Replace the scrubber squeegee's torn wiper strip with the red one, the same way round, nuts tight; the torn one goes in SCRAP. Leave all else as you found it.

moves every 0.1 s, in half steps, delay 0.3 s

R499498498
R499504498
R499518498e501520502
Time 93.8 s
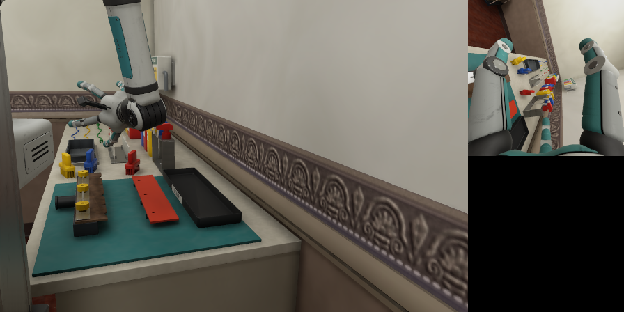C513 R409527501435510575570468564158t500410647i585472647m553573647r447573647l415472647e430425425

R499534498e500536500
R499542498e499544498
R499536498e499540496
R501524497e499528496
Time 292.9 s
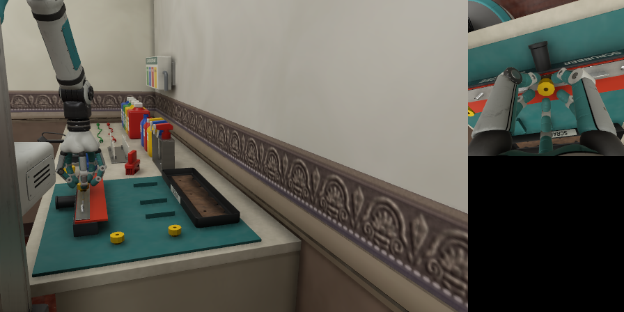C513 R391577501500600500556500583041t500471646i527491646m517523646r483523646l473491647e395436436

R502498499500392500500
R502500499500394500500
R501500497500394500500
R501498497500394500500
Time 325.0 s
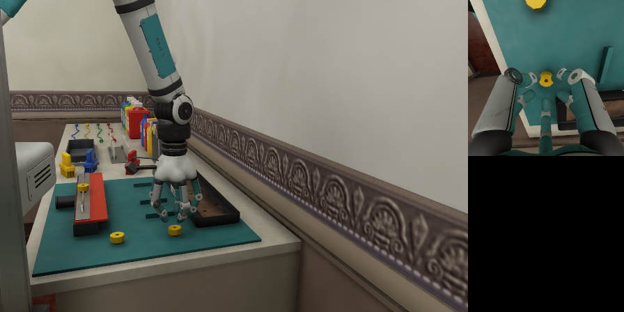C513 R464581458500600500563500578041t500471647i527491647m517523646r483523647l473491646e432431418

R499548498498500501500
R499540498
R497524499
hold
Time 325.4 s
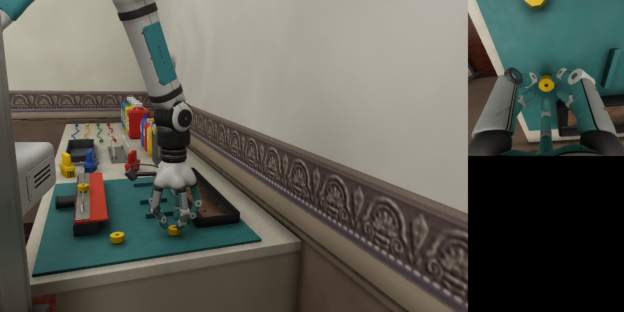C513 R464587458500600500563500578041t500471647i527491647m517523646r483523647l473491646e433433420

hold
R499498498t500502500i498501500m499499500r501498500l501500500
Rt500506500i495502500m497497500r503496500l504501500
hold
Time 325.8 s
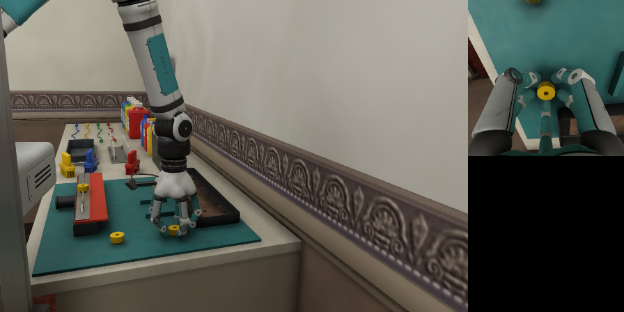C513 R464591458500600499563501578041t500471647i527491647m517523646r483523647l473491646e436437424

Rt500506500i495502500m497497500r503496500l504501500
Rt500506500i495502500m497496500r503496500l504501500
Rt500506500i495502500m497496500r504496500l504501500
Rt500501499i499500499m497496500r501499499l504502500
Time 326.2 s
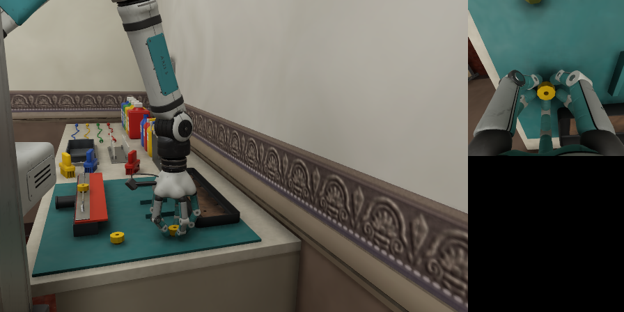C513 R464591458500600499563501578032t500477647i523493647m515520646r486519647l476492646e436437424

Rt500500499m500500499l502501500
Rt500512494i484505492m492488493r510487492l513504493
Rt500522488i472509483m484478483r517476483l525508484
Rt500527483i464511474m479471475r522469474l533511475
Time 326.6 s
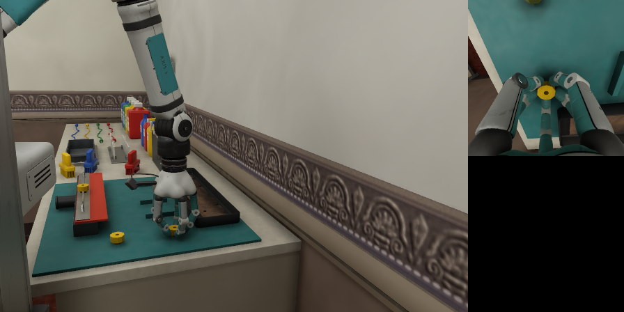C513 R464591458500600500563501578028t500479647i521493647m513518647r486519647l478493647e436437424

Rm479472475l532510476
hold
hold
R500458500502498499500l531511477
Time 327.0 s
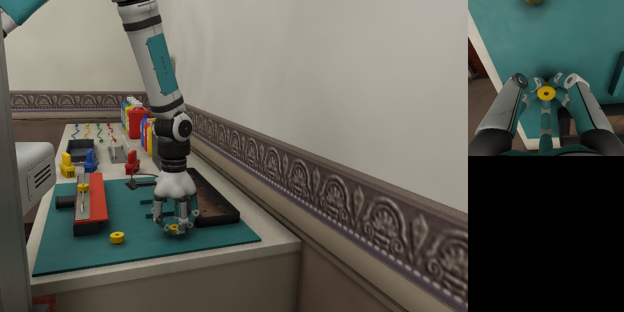C513 R464591458500600499563501578023t500482646i519495646m513516646r488517646l481493645e436437424

R493420505504492499500
R473416519507470497500
R450440537512442493500
R436458555516420487500
R426468563519410482500
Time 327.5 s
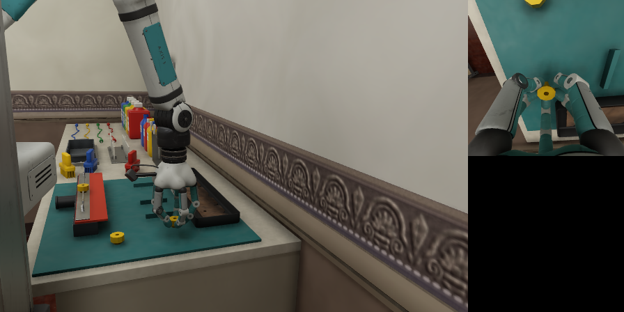C513 R463581459501600502559498581023t500482646i519495646m513516646r488517646l481493645e429429417

R421472567517404478500
R421474567515404477500
R421480567512404476500
R421486567508404476500
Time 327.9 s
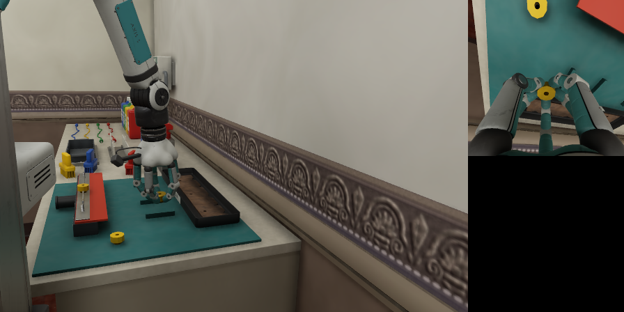C513 R449573472507599515503485599023t500482646i519495646m513516646r488517646l481493645e417424414

R420490570504404477500i466508475m478473475r522471474l531512476
R421494572502404478500
R420498570499404477500
R420500570499404475500
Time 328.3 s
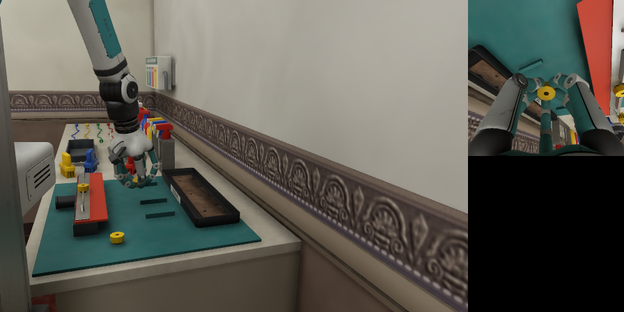C513 R432569487509596528435485574023t500482646i519495646m513516646r488517646l481493645e409424417

R420500570499404475500
R422500569499406477500
R425502566495408476500
R429504565489412477500
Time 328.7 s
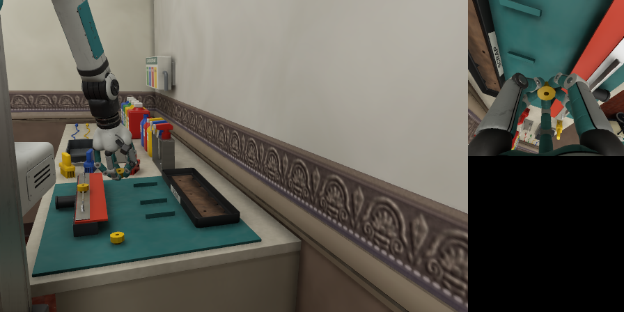C513 R415569503505595531401501513023t500482646i519495646m513516646r488517646l481494645e403428424

R431506564483414479500
R432508561478416483500
R434510560475418486500
R435510560475420491500m477474475
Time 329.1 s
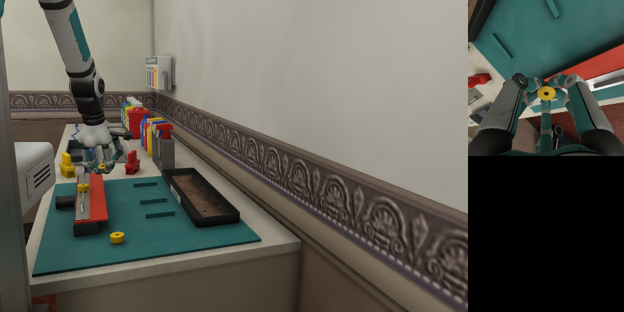C513 R399570517502596527416516449023t500482646i519495646m513516646r488517646l481494645e397434434

R439510558476422494500
R445508552480428497500
R466504533487452499500
R484500515494476500500
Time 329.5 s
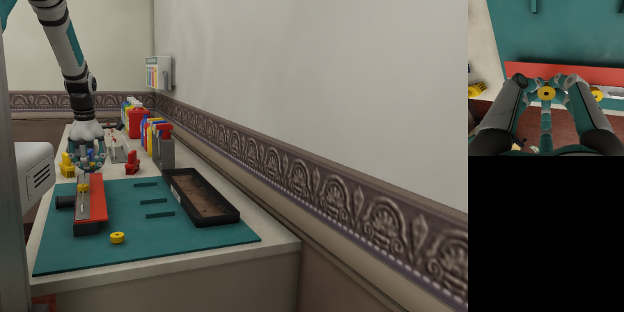C513 R384572530500600509461508408023t500482646i519495646m513516646r488517646l481494645e391448446

R497498503
hold
hold
hold
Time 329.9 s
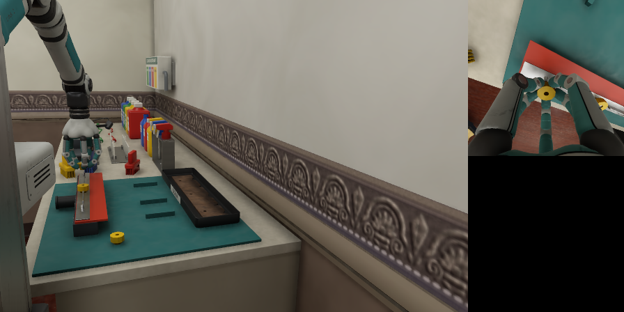C513 R377574536500600500491500400023t500482646i519495646m512516646r488517646l481493645e388455451

hold
R504496499
R506496498
hold
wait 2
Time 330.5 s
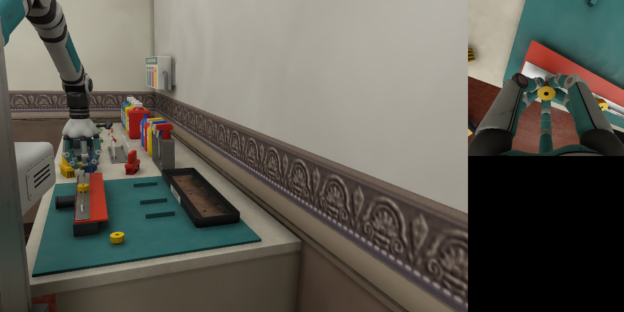C513 R377573536500600500491500400023t500482646i519495646m512516646r488517646l481493645e389455451

R503506501
R503514501
R502518499
R502516499
R501510497i466507475m476474474
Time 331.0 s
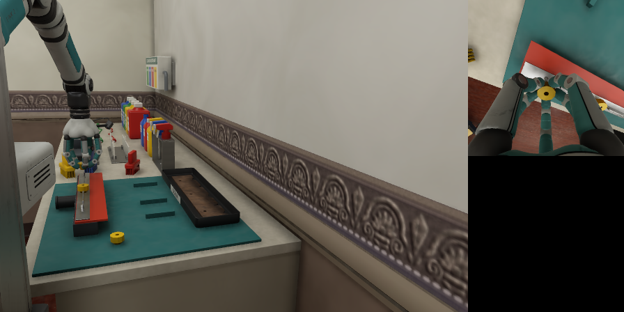C513 R378574536500600500491500400023t500482646i519495646m512516646r488517646l481493645e389456452

hold
hold
hold
R502504499
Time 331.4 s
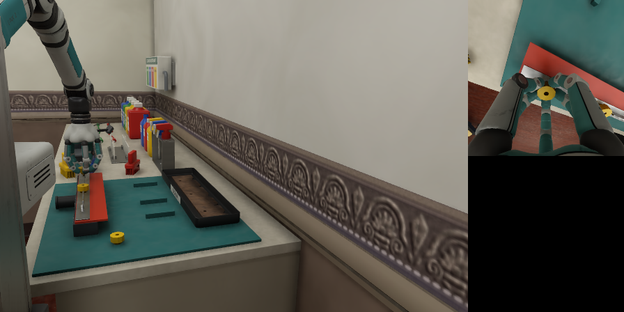C513 R378578537500600500491500400023t500482646i519495646m512516646r488517646l481493645e388458452

R502510499500506500500
R502510499500544500500
R501502497500582500500
R501498497500602500500
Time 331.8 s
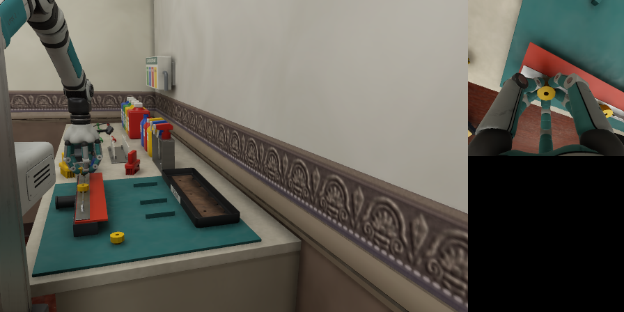C513 R378579537500600500489500401023t500482646i519495646m512516646r488517646l481493645e388458453

R501498497500606500500
R501498497500608500500
R501498497500608500500
R501498497500606500500
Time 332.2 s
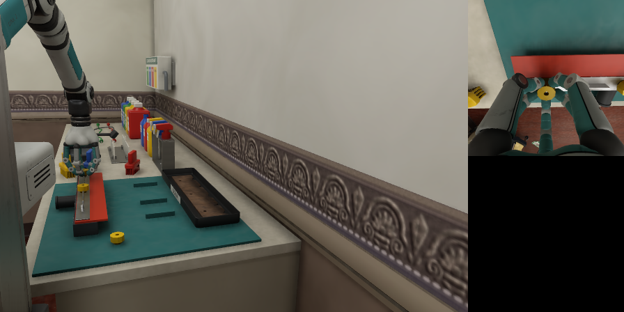C513 R378579536500600500429500429023t500482646i519495646m512516646r488517646l481494645e388458453

R500496500500606500500
R500496500500606500500
R500496500500606500500
R500496500500606500500
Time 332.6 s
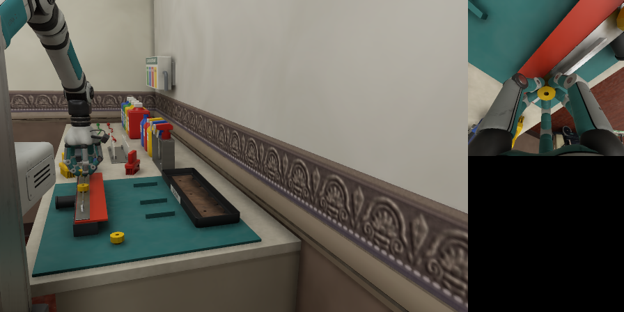C513 R378579536500600500400500500023t500482646i519495646m512516646r488517646l481494645e388458453

R500496500500608500500
R502496499500608500500
R502496499500606500500
R503496501500606500500
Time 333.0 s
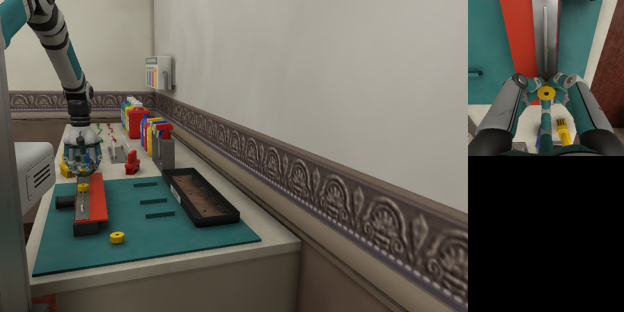C513 R378580536500600500422500563023t500482646i519494646m512516646r488517646l481494645e388458453

R503496501500606500500
R503496501500608500500
R503496501502608499500
R504496500502606499500t501525484i466507476m475475474r522471475l531512476
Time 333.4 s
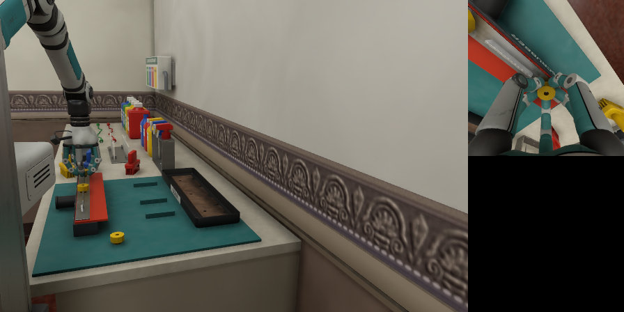C513 R378580536500600499499501600023t500482646i519494646m512516646r488517646l481494645e388458453

R504496500500606500500
R504496500500606500500
R504496500500606500500
R506496498500608500500
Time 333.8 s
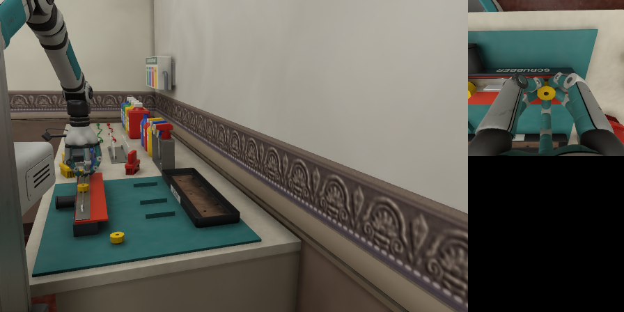C513 R377580536500600500570500572023t500482646i519494646m512516646r488517646l481494645e388458453

R506496498500608500500
R506496498500606500500
R506496498500606500500
R506496498500606500500
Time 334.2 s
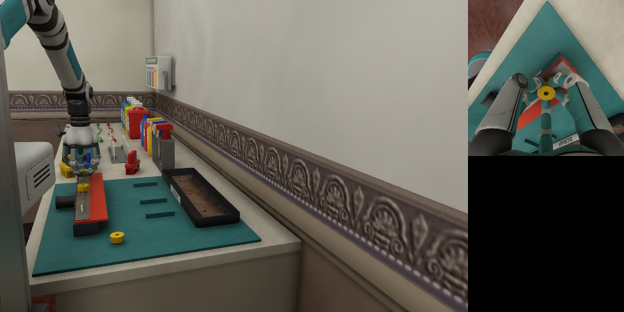C513 R377580536500600500600500501023t500482646i519494646m512516646r488517646l481494645e388459453

R505496496499608498500t500515492i480504489m485484488r513483488l519507489
R505496496499608498500t500501499i498500499m498498499r501498499l502501499
R505496496500596500500t500499500i501500500m500501500r500501500l499500500
R505496496500558500500
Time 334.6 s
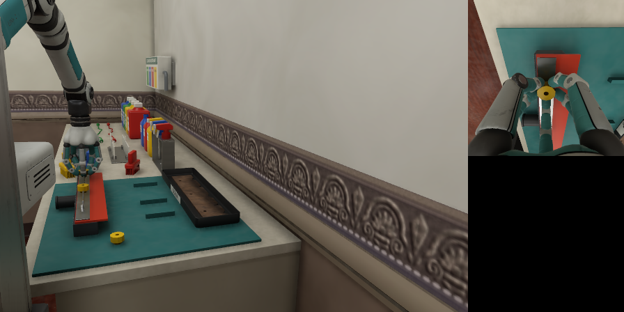C513 R377580536499600500579500438023t500482646i519494646m512516646r488517646l481494645e388458453

R503496497500512500500t500500499m500501499r500500499l500500499
R503490497500456500500i500500499r500501499l500500499
R504482499500414500500t500497499i503499499m502504500r497503500l497499499
R502484499500396500500t500493499i506497499m504506500r495506500l493498500
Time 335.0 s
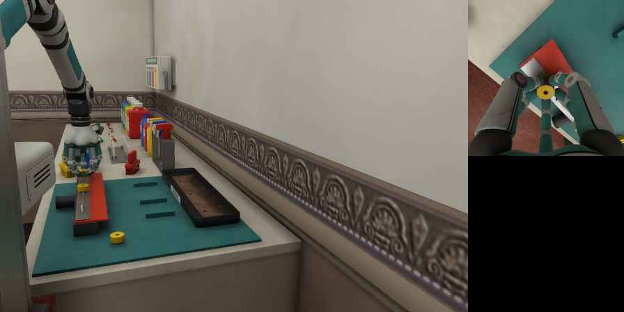C513 R378579536500600500536500407028t500479647i521493647m514518646r487518647l478493646e388458453

R501492497500394500500t500492499i506498500m503505501
R501498497500394500500t500495500r498503500l496499501
R502500499500392500500t500499501i501499501l500500501
R502500499500392500500r501499500
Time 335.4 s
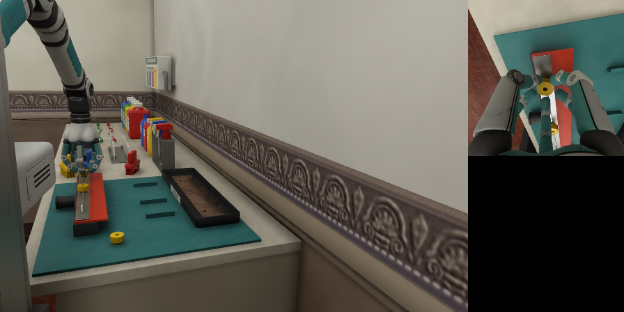C513 R378577536500600500582500443037t500474646i525492646m516521646r484522646l474491646e389457452

R501498497501394502500
R501498497501394502500
R501498497500394500500
R502498499500394500500
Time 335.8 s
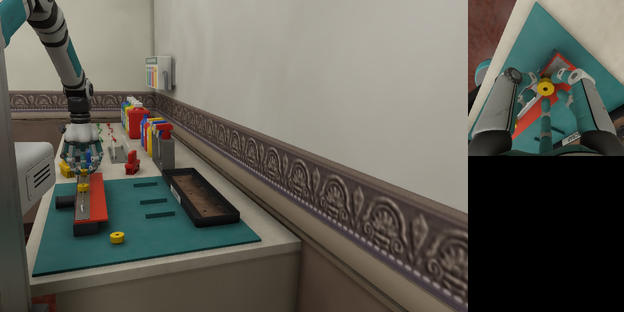C513 R378577536500600500598500518042t500471647i527491647m517523647r483523646l472491647e388457452

R502498499500394500500
R504498499500394500500
R501498497500394500500
R501498497500394500500
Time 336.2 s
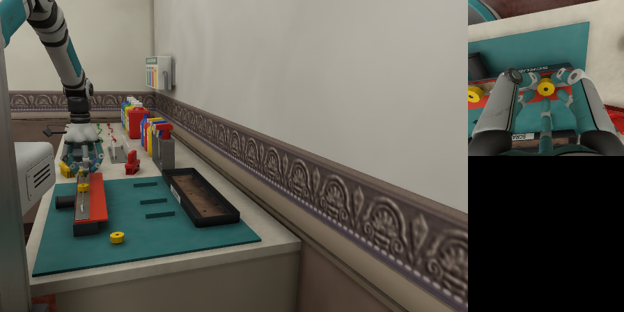C513 R378577536500600500558500582041t500471647i527491647m517523647r483523646l473491647e388457452

R501498497500394500500
R502498499500394500500
R502498499501394502500
R501498497501392502500
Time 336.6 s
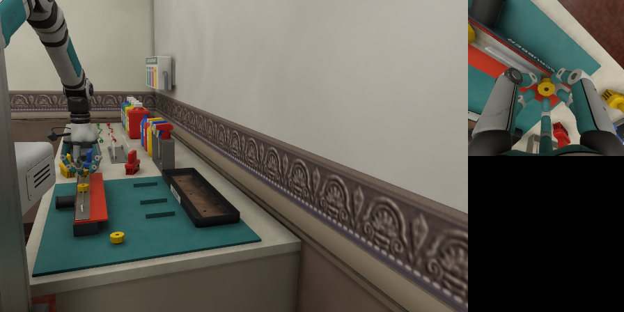C513 R378577536500600500483500599041t500471647i527491647m517523647r483523646l473491647e388457452

R501498497500392500500
R501498497500394500500
R502498499500394500500
R502498499500394500500
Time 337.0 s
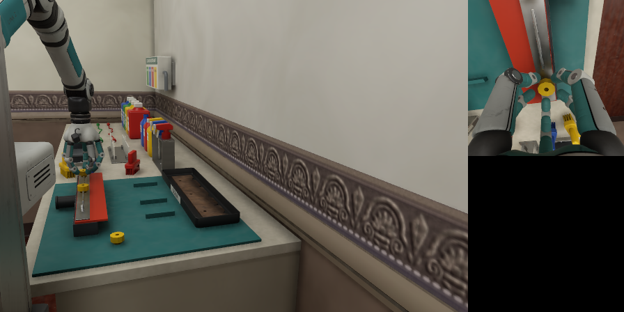C513 R378577536500600500413500550041t500471647i527491647m517523647r483523646l473491647e389457452

R501498497500394500500
R501498497501394502500
R502496499503394501500
R502498499502394499500
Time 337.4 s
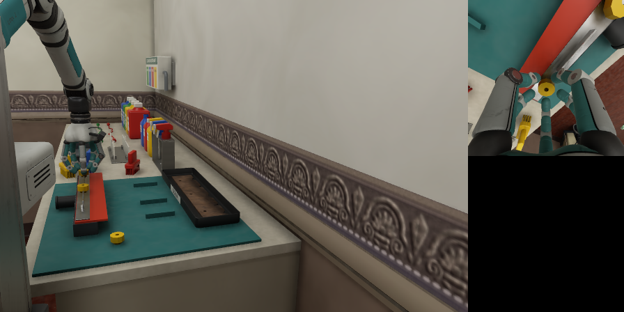C513 R378577536500600499403500474041t500471647i527491647m517523647r483523646l473491647e388457452

R501498497500394500500
R501498497500394500500
R504500499501406502500
R501506497500444500500
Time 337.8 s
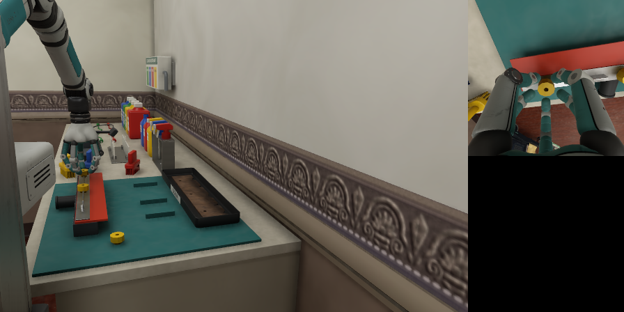C513 R378577536500600500449500414041t500471647i527491647m517523647r483523646l473491647e388457452

R501510497500482500500t500503500i497501500m498498500r501499500l502501500
R501508497t500506500i495502500m497496500r503497500l505502500
R502504499i495502500r503496500
Rt500506500i494502500m497496500l505502500
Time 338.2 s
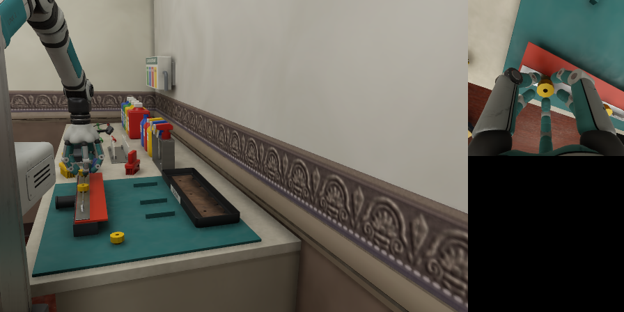C513 R378578536500600500491500400041t500471647i527491647m517523647r483523646l473491647e388458452

Rt500506500i494502500m497496500r503496500l505502500
Rt500506500i494502500m497496500r503496500l505502500
Rt500500499i499501499m497496500r499500500l506502500
R503500497500512500500t500509495i488504493m493491494r507490494l511503494
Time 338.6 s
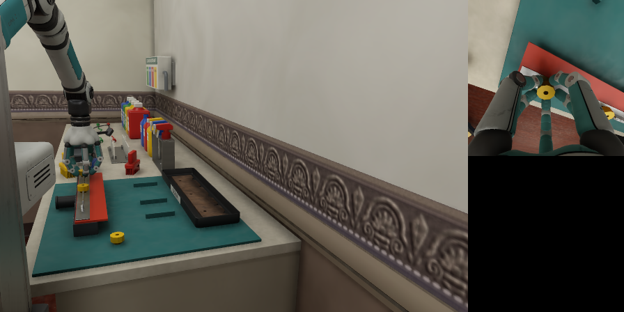C513 R378579536500600500491500400029t500478647i521493647m513518647r486519647l478493647e388458453

R503500497500552500500t500519488i475508483m486480484r515479484l524507484
R501498497500590500500t500521488i473509482m484479482r516478483l526508481
R501498497500606500500i475510483m485480484r515479484l525507483
R501496497500608500500t500523486i471512479m482477480r517475480l530508479
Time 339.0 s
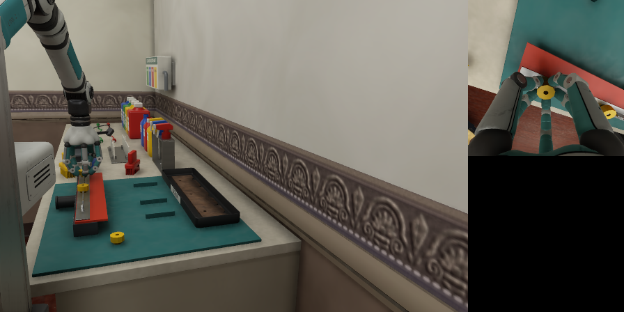C513 R378580536500600500475500403025t500480647i518493647m512516646r487518646l480494647e388458453

R501496497500608500500t500525485i468513476m480474477r518472478l532508476
R502496499500608500500t500526483i467513474m480473475r519471476l534509474
R502496499500608500500t500525484m480473476
R502496499500610500500
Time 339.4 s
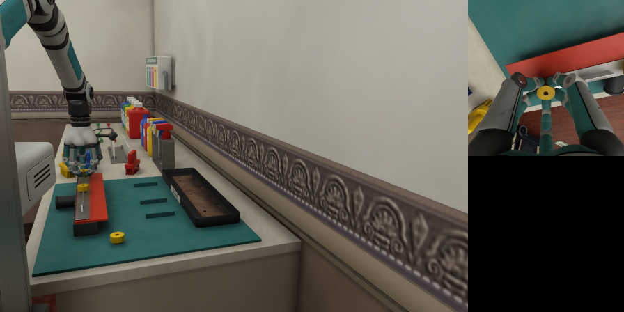C513 R378580536500600500414500449024t500481646i518493646m512516646r488518646l481495646e388458453

R502496499500610500500
R502496499500608500500
R502496499500608500500
R502496499500608500500i468514475l534507475
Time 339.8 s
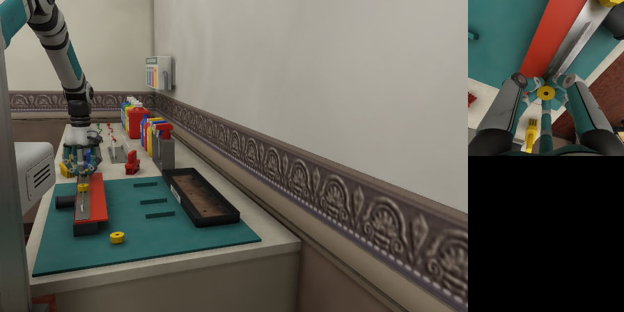C513 R378580536500600500403500526024t500481646i518493646m512516646r488518646l481495646e388458453

R502496499500608500500
R502496499500608500500
R504496500500608500500
R504496500500610500500
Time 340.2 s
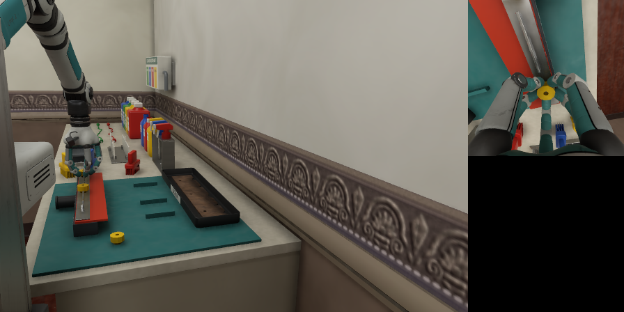C513 R378580536500600500451500587024t500481646i518493646m512516646r488518646l481495646e388458453

R504496499500610500500
R504496499500608500500
R504496499500608500500
R504496499500608500500
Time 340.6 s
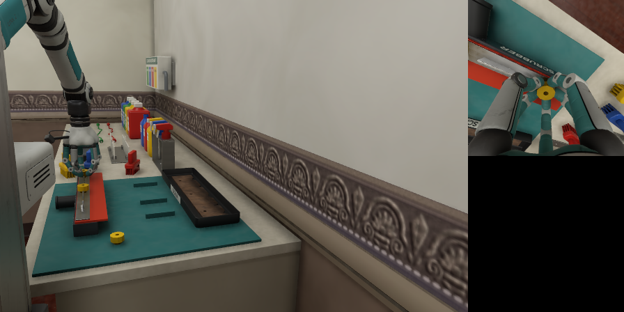C513 R377580536500600500528500596024t500481646i518493646m512516646r488518646l481494646e388459453

R504496499500608500500
R506496498500608500500
R506496498500610500500
R506496498500610500500
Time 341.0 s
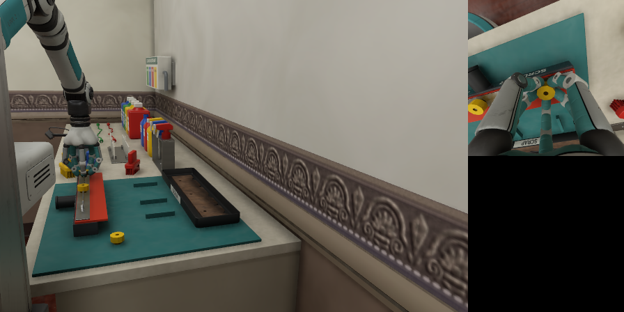C513 R377580536500600500588500548024t500481646i518493646m512516646r488518646l481494646e388459453

R505496496500608500500
R503496497499608498500
R503496497499608498500t500521487i473512481m483477481r515476482l529506480
R503496497500608500500t500508496i489505494m493491494r506490494l512503494
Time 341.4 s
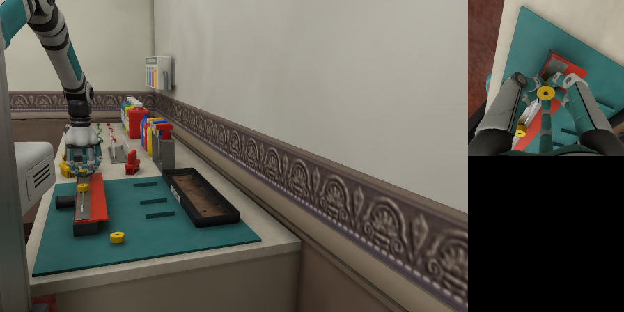C513 R378580536499600500595501470024t500481646i518493646m512516646r488518646l481494646e388458453

R503496497500606500500t500499500i500500501m500500501r501500500l500500501
R503496497500574500500i501500500m500501500r500501500l499500500
R503496497500528500500m500501500
R501492497500470500500t500500499i500501499m500501499r500500499l500500499
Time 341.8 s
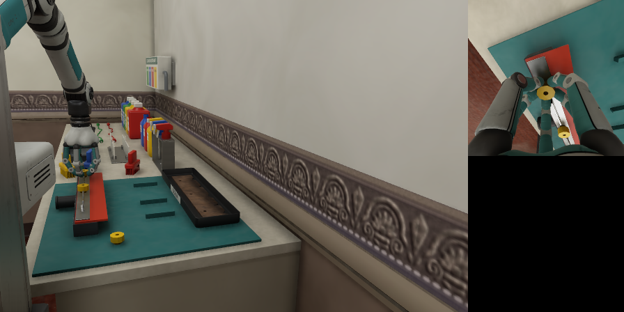C513 R378580536500600500546500411026t500480647i519493647m512517646r487518646l480494647e388458453

R501484497500424500500t500498499i502500499m501502499r499501499l499499499
R501484497500400500500t500494499i507499499m504505500r496505500l495498499
R501490497500394500500t500493499i508498499m505506500l494497499
R502496499500394500500t500495500i506499500m503504500r497503501
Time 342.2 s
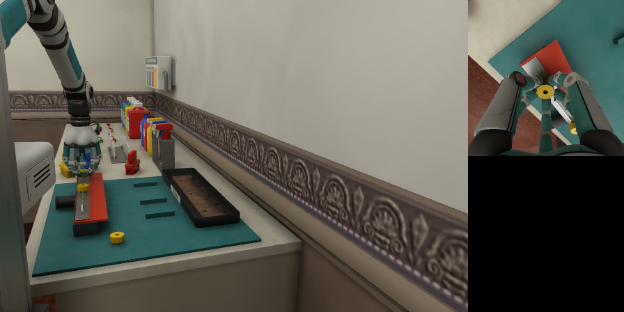C513 R378579536500600500550500413029t500477647i520492647m513518646r487519646l478494647e388458453

R502498499500394500500t500498501l498499501
R501500497500392500500
R501500497501392502500t500501500
R502498499501394502500t500501500m500500501
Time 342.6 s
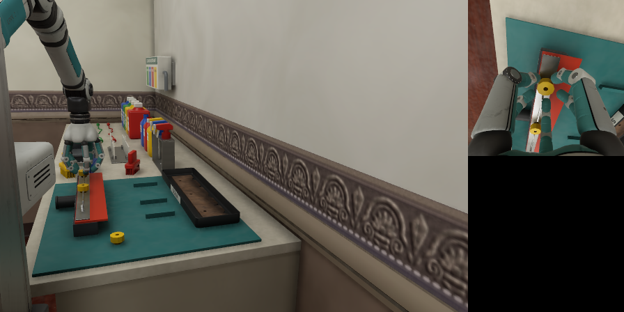C513 R378577536500600500598500482042t500471646i527491646m517523646r483524646l472491646e388457452

R504496499500394500500
R502498499500394500500
R501498497500394500500
R501498497500394500500
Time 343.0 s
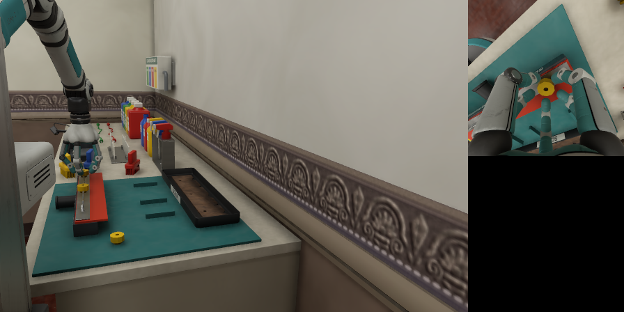C513 R378577536500600500582500557042t500472647i527491646m517524647r483524647l473491647e389457452

R501498497500394500500
R502498499500394500500
R502498499500394500500
R502498499500394500500
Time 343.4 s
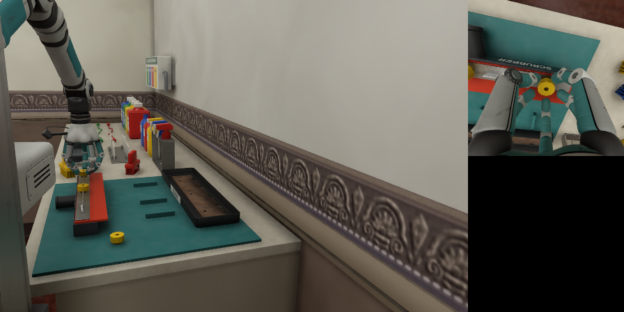C513 R378577536500600500528500596042t500472647i527491646m517523647r483524647l473491647e388457452

R501498497500394500500
R501498497500394500500
R501498497500392500500
R501498497501392502500
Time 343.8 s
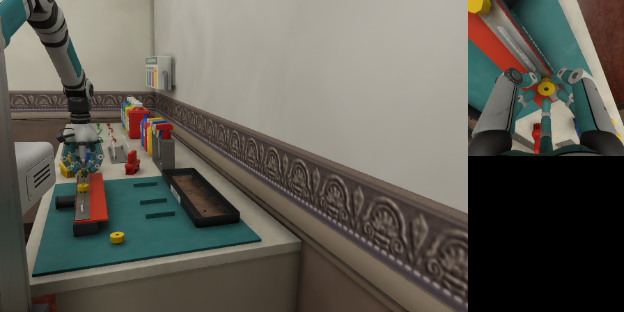C513 R378577536500600500444500583042t500472647i527491646m517523647r483524647l473491647e388457452

R502498499501394502500
R504498499500394500500
R503498497500394500500
R501498497500394500500
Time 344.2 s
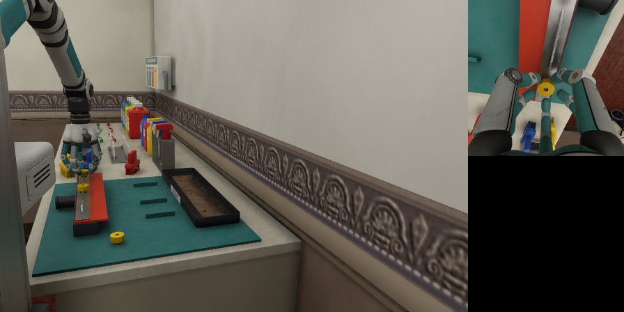C513 R378577536499600500402499519042t500472647i527491646m517523647r483524647l473491647e389457452

R502498499502394499500
R502498499503394501500
R501498497501394502500
R501498497500394500500
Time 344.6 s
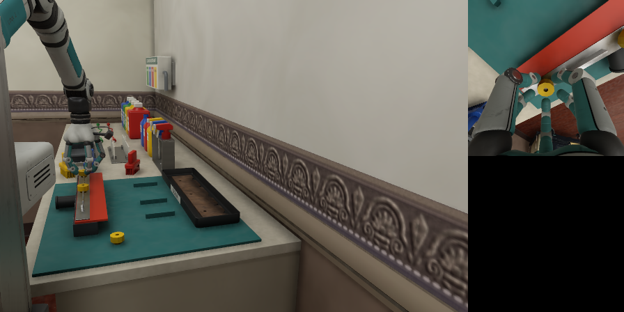C513 R378578536500600500417500444042t500472647i527491646m517523647r483524647l473491647e388457452

R502498499500398500500
R502504499500432500500
R501510497t500502500m499498500r501499500l502501500
R501510497500496500500t500505500i497501501m497495500r503496500l506502500
